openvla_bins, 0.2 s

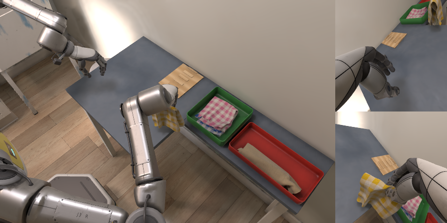R -7 -17 977, 6 53 85, 30 -82 49, 0, tips 18 47 132, 24 62 135, 7 63 134, -11 58 131. L -321 -169 1147, 9 61 79, -95 30 -12, 40, tips 14 -23 135, 25 -79 135, 6 -79 135, -11 -80 131. Base. Camera 968, -7 -56 -83

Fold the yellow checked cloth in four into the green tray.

144 136 122 130 140 147 0 128 128 128 128 128 128 128 128 128 128 128 128 128 128 128 128 128 128 97 128 128 128 128 128 128 128 128 128 128 128 128 128 128 128
